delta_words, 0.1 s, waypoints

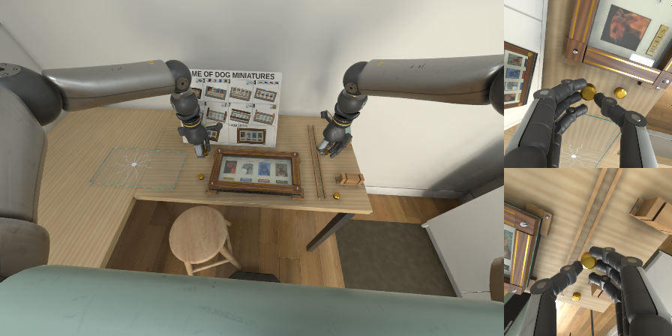R 293 566 480, 2 100 1, 91 -2 42, 17, tips 0 -16 144, 23 11 146, 0 18 147, -23 7 145. L -196 572 486, 0 100 3, 14 3 -99, 18, tips 0 18 144, 23 -11 146, 0 -17 147, -23 -6 145. Base. Head 4 54. Camera 645, 0 82 58, 100 0 0

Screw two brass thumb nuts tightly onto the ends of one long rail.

R left 51 up 1 near 3 ccw 4 close 15t500509496i500497499m500490497r500501500 L right 20 up 7 away 11 ccw 3 close 14t500495498i500502499m500506498r500499500 B500500500 E495498
